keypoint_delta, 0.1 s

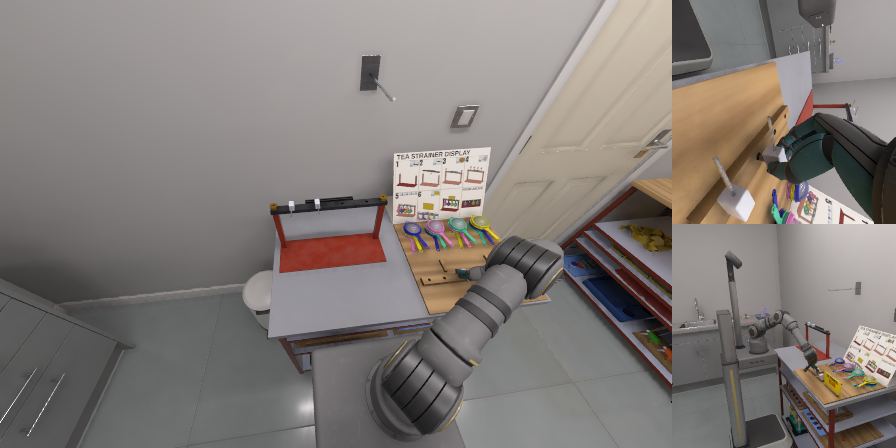R 437 676 400, -7 82 57, -99 0 -12, 11, tips 12 26 104, 17 50 105, 3 50 105. Base. Head -8 47. Camera 1554, 0 73 68, 100 0 0

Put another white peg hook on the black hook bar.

R488451507487501498510501500t501514496i500491497m501496498
